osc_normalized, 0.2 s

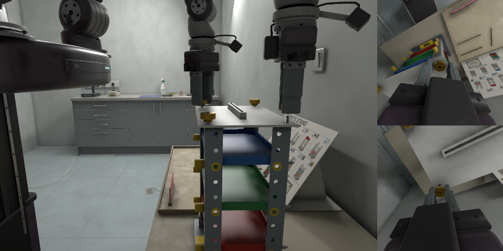R 530 -130 390, 1 1 -100, 22 98 1, 26. L 391 100 377, 0 1 -100, 58 81 1, 39. Base. Camera 358 -565 444, -1 98 -20, 100 0 -1

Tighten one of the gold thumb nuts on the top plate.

[-0.003, 0.004, -0.023, 0.000, 0.000, 0.000, 1.00, -0.008, 0.002, 0.003, 0.000, 0.000, 0.000, 0.17, 0.000, 0.000, 0.000]
